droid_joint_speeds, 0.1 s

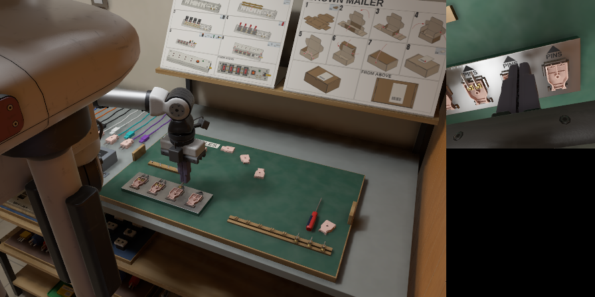R joints -64 92 94 133 91 86 111, 592 -18 871, 0 -1 -100, -1 -100 1, 0. Torso joints 633. Base. Camera -130 -481 1505, 76 37 -54, 43 -90 0

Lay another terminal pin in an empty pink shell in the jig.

[-0.12, -0.01, 0.05, -0.01, 0.04, -0.03, 0.13, 1.00, 0.000, 0.000, 0.000, 0.00]
